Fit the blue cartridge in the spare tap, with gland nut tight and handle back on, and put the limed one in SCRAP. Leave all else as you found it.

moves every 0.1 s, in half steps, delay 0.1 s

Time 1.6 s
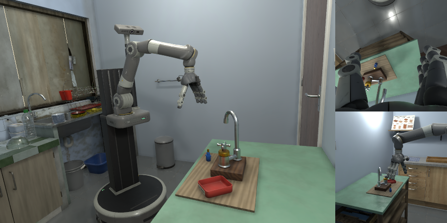C511 R529552552500600500578500563152t500408676i530590678m500590678r470590678e447465606

hold
Ri500503499r500503499
Ri500513494r500513494
Ri500520490r500520490
Ri500527483r500527483
Ri500521485r500521485
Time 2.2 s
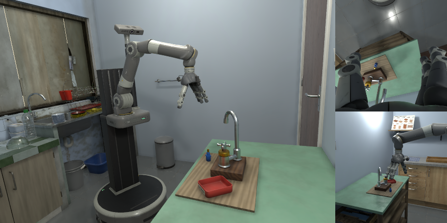C511 R529552552500600500578500563152t500408676i530606671m500590678r470606671e447465606

Ri500514489r500514489
Ri500507494r500507494
hold
hold
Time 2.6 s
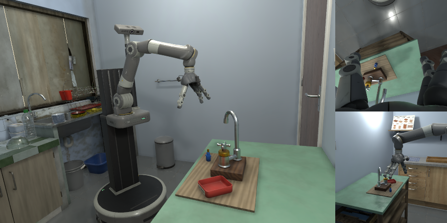C511 R529552552500600500578500563152t500407676i530624657m500590678r470624657e447465606

R500498500
R500490500e500490500
R500480500e500478500
R500470500e500470500
R500464500e500464500
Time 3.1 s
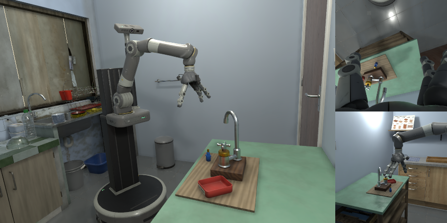C511 R529549552500600500578500563152t500407676i530625657m500590678r470625657e447463606

R500456500e500460500
R498448499e499458502
R498450499e499458502
R499458502e500460500
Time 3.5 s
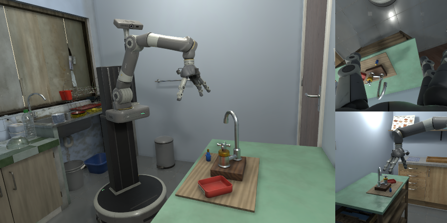C511 R529539552500600500578500563152t500407676i530625657m500590678r470625657e447454606

R502462501e500462500
R500464500e500462500
R500462500e500460500
R500458500e500458500
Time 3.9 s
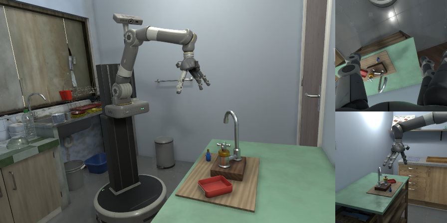C511 R529530552500600500578500563152t500407676i530625657m500590678r470625657e447445606

R500460500e500458500
R500460500e500460500
R500462500e500460500
R500460500e500460500
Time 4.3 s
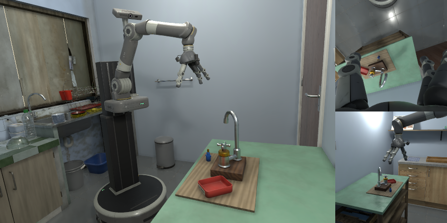C511 R529521552500600500578500563152t500407676i530625657m500590678r470625657e447436606

R497458500e500460500
R498462499e500460500
R500462500e500460500
R500458500e500460500
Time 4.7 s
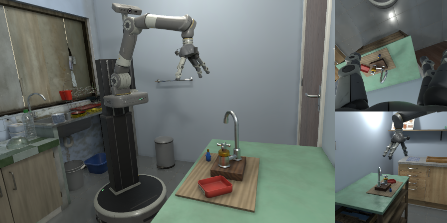C511 R528512552500600500578500563152t500407676i530625657m500590678r470625657e447427606

R500458500e500460500
R500460500e500460500
R500462500e500460500
R500460500e500460500
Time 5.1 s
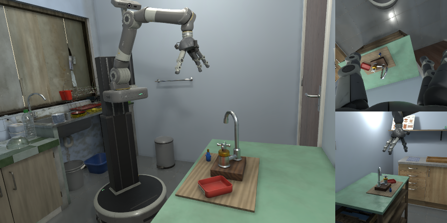C511 R529503552500600500578500563152t500407676i530625657m500590678r470625657e447418606

R500462500e500460500
R500464500e500460500
R500472500e501460498
R500480500e501472498
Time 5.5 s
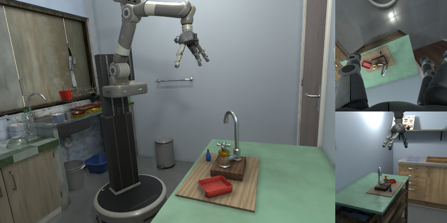C511 R529494552500600500578500563152t500407676i530625657m500590678r470625657e447409606

R498490499e500488500
hold
R500498500
hold
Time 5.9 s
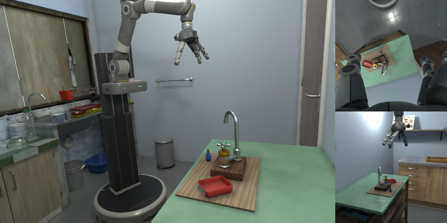C511 R528492552500600500578500563152t500407676i530625657m500590678r470625657e447405606

hold
hold
B502500495
B506500487
B509500479
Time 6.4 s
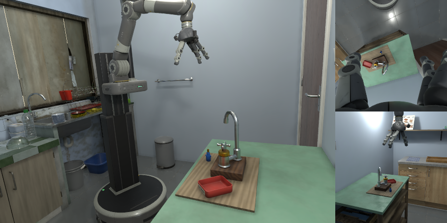C511 R528491551500600500579500562152t500407676i530625657m500590678r470625657e447405605

B513500471
R497500498 B516499463
B519499456
B522499451
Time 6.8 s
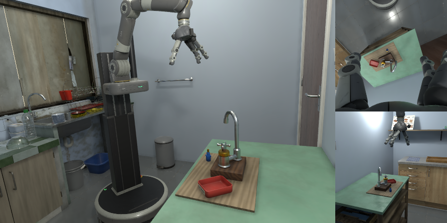C511 R521492533500600500584500554152t500407676i530625657m500590678r470625657e447405597

B525499445
B528498438
R499500497 B530498433
B532498430
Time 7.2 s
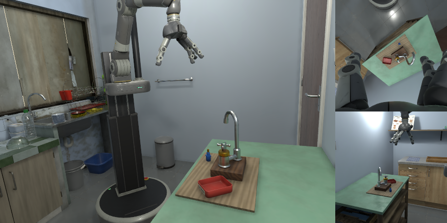C511 R506492504500600500593500537152t500407676i530625657m500590678r470625657e444405581

B533498427
B534498423
B535497421
R496498499 B536497420
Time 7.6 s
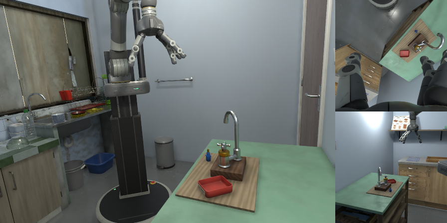C511 R478492471500600500599500515152t500407676i530625657m500590678r470625657e436405560

B536497421
B535497422
B535497423
B534497426
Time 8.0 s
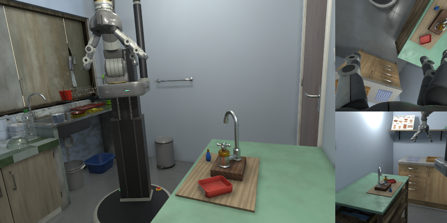C511 R440492443500600500599500490152t500407676i530625657m500590678r470625657e422405541

R500500500 B532497429
B530498433
B528498439
B526498442
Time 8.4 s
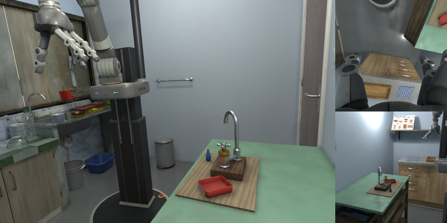C511 R403492428500600500595500468152t500407676i530625657m500590678r470625657e406405526

B523498448
B520498455
B518499462
R503500501 B514499469
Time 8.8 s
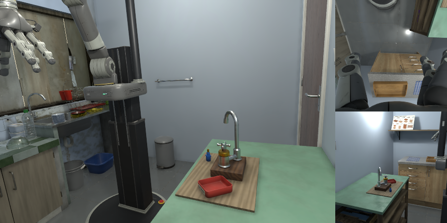C511 R374492422500600500589500454152t500407676i530625657m500590678r470625657e392405518

B510499476
R504498502 B507499482
R505498501 B504499490
B502499499
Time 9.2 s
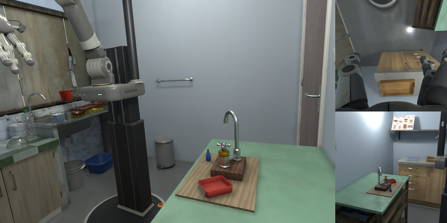C511 R362492421500600500585500448152t500407676i530625657m500590678r470625657e386405515

B503499507
B507499516
B511499525
R499500498 B514500535
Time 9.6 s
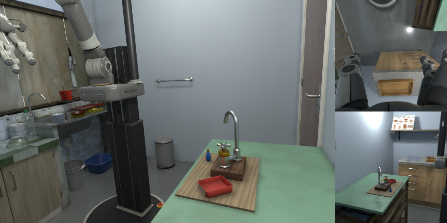C511 R366492418500600500587500451152t500407676i530625657m500590678r470625657e386405513

B518500543
B521500550
R499500498 B524501559
B527501567
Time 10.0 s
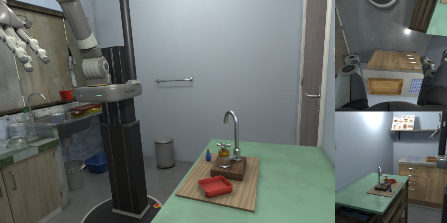C511 R381491406500600500592500462152t500407676i530625657m500590678r470625657e389405505

R504500500 B529502572
B531502577
R502500499 B533503580
B534503583
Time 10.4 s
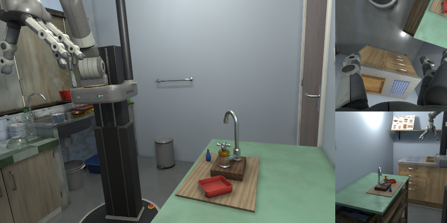C511 R410491393500600500598500481152t500407676i530625657m500590678r470625657e397405491

B535503585
B536504585
B537504586
B536504583
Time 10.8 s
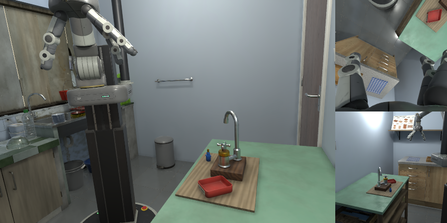C511 R448492385500600500600500507152t500407676i530625657m500590678r470625657e410405477

B536504581
B535504579
B534504575
B532503570
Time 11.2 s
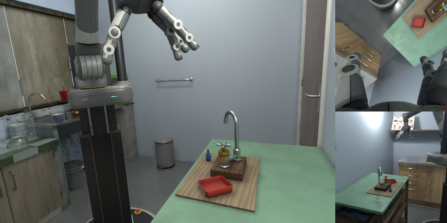C511 R487492387500600500595500532152t500407676i530625657m500590678r470625657e427405466

B530503564
B528503560
B525503554
B522502547
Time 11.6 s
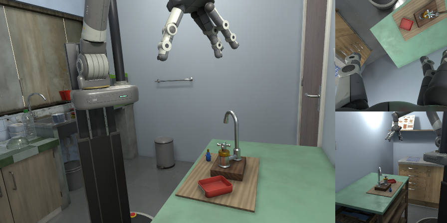C511 R517492396500600500586500550152t500407676i530625657m500590678r470625657e443405461

B519502540
R496498499 B516502534
B513502528
R498500499 B509502520
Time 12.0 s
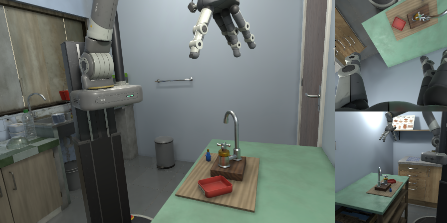C511 R534492403500600500580500560152t500407676i530625657m500590678r470625657e454405459

B506502513
R497498498
hold
hold
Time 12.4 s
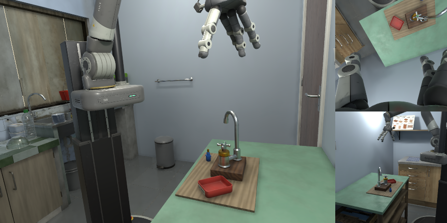C511 R538492404500600500578500563152t500407676i530625657m500590678r470625657e457405458

R499500502
hold
hold
hold
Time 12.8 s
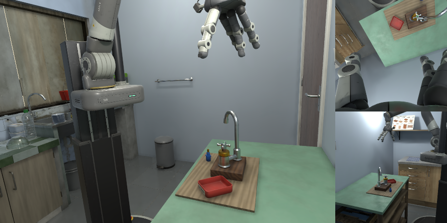C511 R538492405500600500578500563152t500407676i530625657m500590678r470625657e457405458

hold
R501516511500494500500t500504500m500496500 B500500500
R505534522500486500500t500512500m500488500
R506548533500478500500m500489500
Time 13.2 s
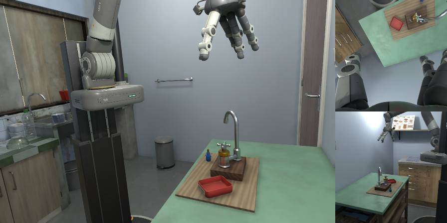C511 R539494407500600500575500566152t500410676i530625657m500587679r470625657e457405459

R507558542500472500500t500510499m500490499
R508570550500468500500t500508499m500490499
R510580554500464500500t500507500m500489500
R510584557500462500500t500507500m500488500
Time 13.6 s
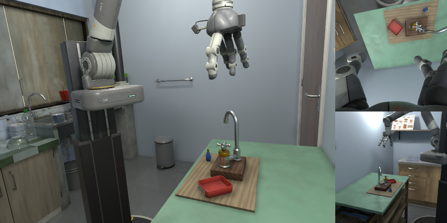C511 R540508417499600500559500581125t500423676i530625657m500572678r470625657e458405459

R510584557501464498500t500507500m500488500
R510582557500464497500t500507500m500488500
R509582559498462499500t500508500m500488500
R510582557500462500500t500508499m500488500
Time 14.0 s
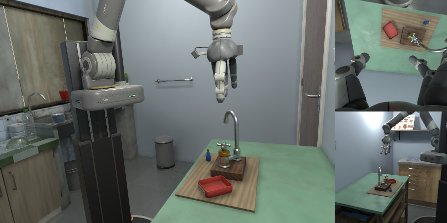C511 R543528429500600500533500594103t500431676i530625657m500557678r470625657e462408459

R512584558501462498500t500509500m500488500
R510584557501464498500t500509500m500488500
R510582557501464498500t500510500m500495500
R510582557500464500500t500510500m500495500
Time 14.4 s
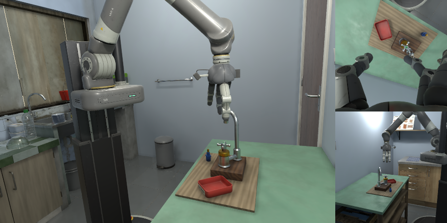C511 R545547443499600500504500600079t500440676i530625657m500543678r470625657e470413457

R509582556500462500500t500510500m500496500
R508574550500466497500t500511500
R506562543500472497500t500512500
R505548535501478498500t500504500i500499501m500492499r500499501
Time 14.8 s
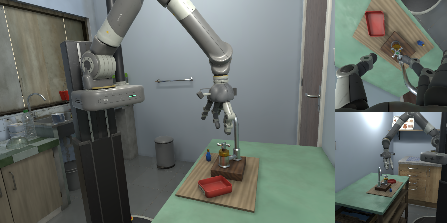C511 R548564454500600500477500597063t500452676i530625657m500539678r470625657e481421456

R504536527501484498500t500514497i500494505m500475493r500494505
R502520514500490500500t500503499i500500501m500497499r500500501
Rt500502500i500502499m500509502r500502499
R500498500
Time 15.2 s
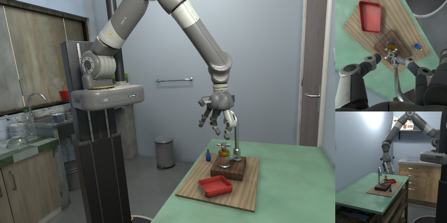C511 R548571459500600500466500594042t500461675i530622659m500527676r470622659e486425456

hold
R501502498t500503500m500495500
R507514501503502500500t500504500m500495500
R513530503t500504500m500495500
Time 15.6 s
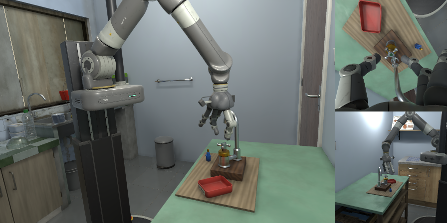C511 R549571459500600500467500594050t500461676i530623659m500535678r470623659e486425456

R513544503504502501500t500504500m500495500e529532495
R507550503504502501500t500504500e528536494
R504542501t500504500
R500528500t500501500
